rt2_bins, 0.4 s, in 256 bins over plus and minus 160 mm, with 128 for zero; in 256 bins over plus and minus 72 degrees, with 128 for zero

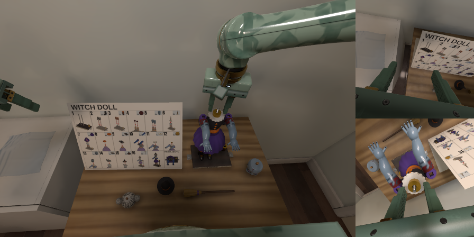R 435 -145 323, 0 0 -100, 26 97 0, 34. L 425 395 374, 34 -4 -94, -9 -100 1, 68. Base. Head -3 52. Camera 124 -4 679, 61 -4 -79, -6 -100 0

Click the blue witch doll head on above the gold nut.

0 108 80 153 128 128 136 125 128 128 128 128 128 128 96 128 128 128 128 128
